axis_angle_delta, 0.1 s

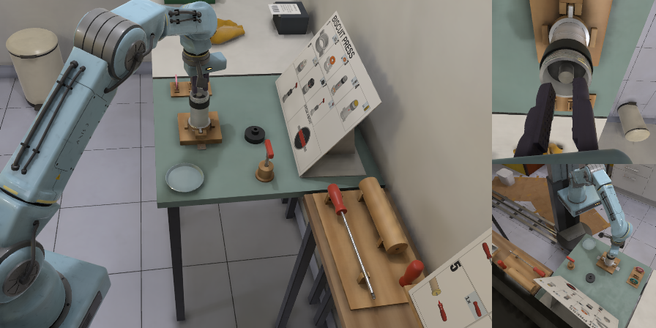R 681 -132 958, 0 -1 -100, -65 76 -1, 19. Base. Camera -205 -443 1690, 67 11 -74, 26 -96 8

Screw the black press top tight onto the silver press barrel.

position: 0.0 -0.4 0.5; rotation: 0.00 0.00 1.00 0.7; gripper: 5.9
base: 0.0 0.0 0.0
